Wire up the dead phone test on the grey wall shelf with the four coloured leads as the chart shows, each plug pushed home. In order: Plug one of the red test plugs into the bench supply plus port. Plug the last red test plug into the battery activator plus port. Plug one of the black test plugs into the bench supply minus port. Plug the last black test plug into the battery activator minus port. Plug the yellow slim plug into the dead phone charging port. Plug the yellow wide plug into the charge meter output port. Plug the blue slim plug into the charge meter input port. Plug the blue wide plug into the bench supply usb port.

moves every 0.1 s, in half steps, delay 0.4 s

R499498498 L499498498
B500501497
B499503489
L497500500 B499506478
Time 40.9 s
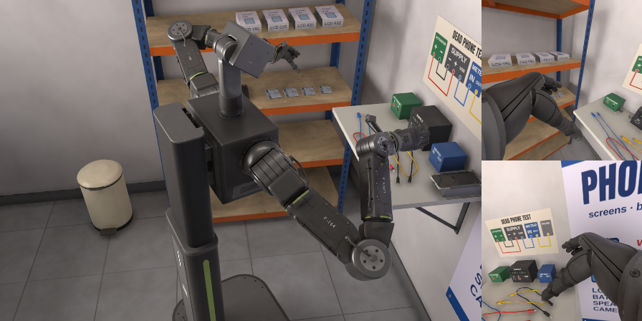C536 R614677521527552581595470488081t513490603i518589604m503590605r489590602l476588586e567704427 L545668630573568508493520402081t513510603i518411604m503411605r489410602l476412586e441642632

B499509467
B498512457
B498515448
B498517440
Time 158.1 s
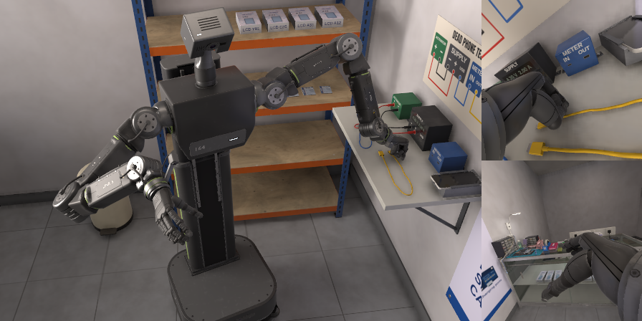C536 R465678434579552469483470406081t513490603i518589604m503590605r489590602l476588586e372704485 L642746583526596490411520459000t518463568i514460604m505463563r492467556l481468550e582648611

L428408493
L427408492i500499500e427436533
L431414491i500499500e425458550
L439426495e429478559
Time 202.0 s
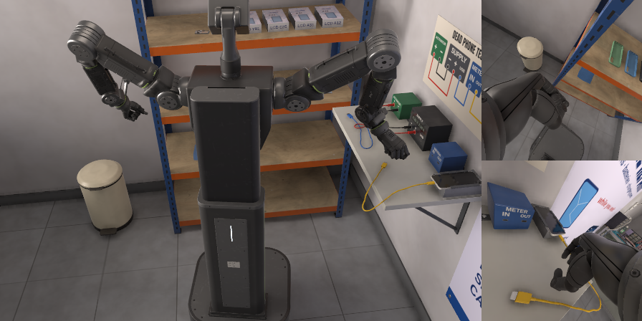C536 R628733565517599501567490427013t514521591i514557592m505536562r491534555l482533550e596625551 L393723638580557518555440442000t518463568i515460605m505463563r492467556l481468550e375621579

R489518519
R493508508
hold
R499500498
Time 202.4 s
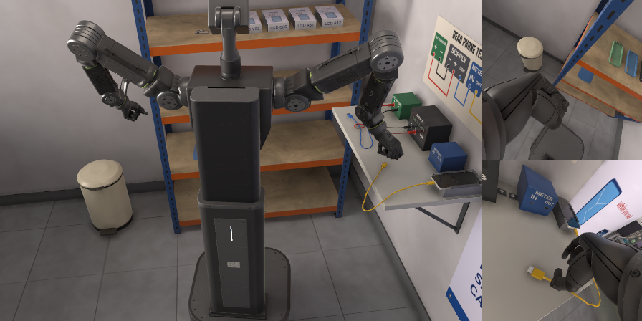C536 R624739572502600500578499437013t514521591i514557592m505536562r491534555l482533550e600628555 L393723638580557518555440442000t518463568i515460605m505463563r492467556l481468550e375621579

hold
hold
R500518500
R500536500
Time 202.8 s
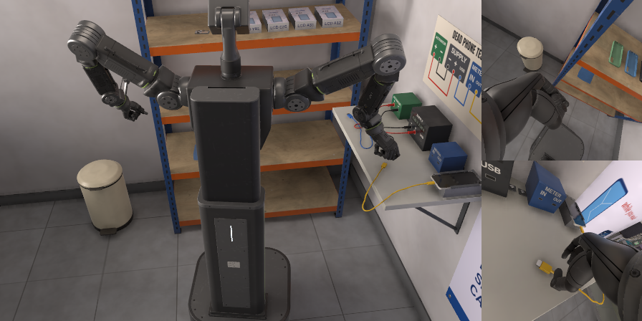C536 R623741575500600500579500439013t514521591i514557592m505536562r491534555l482533550e602631556 L393723638580557518555440442000t518463568i515460605m505463563r492467556l481468550e375621579

R500548500
R500550500
R500542500500498500500
R497532500
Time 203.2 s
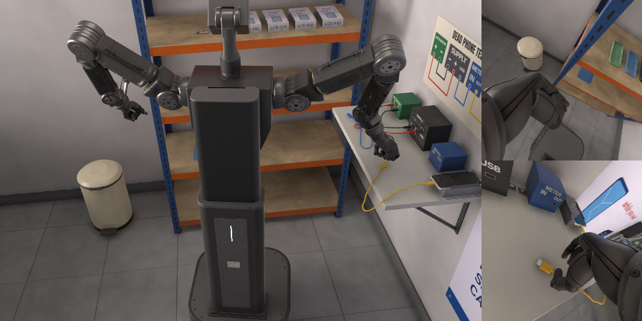C536 R623743575500600500579500438013t514521591i514557592m505536562r491534555l482533550e602631556 L393723638580557518555440442000t518463568i515460605m505463563r492467556l481468550e375621579

R499518498
hold
hold
Ri500501500
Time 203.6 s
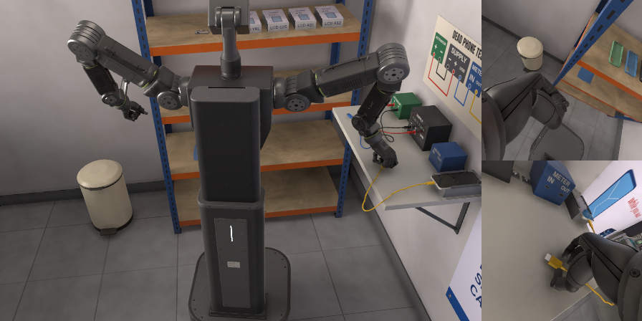C536 R623751575500600500579500439013t514521591i514557592m505536562r491534555l482533550e607639558 L393723638580557518555440442000t518463568i515460605m505463563r492467556l481468550e375621579

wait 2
Rt501505500i501496501
Ri500496501
hold
Ri500495500
hold
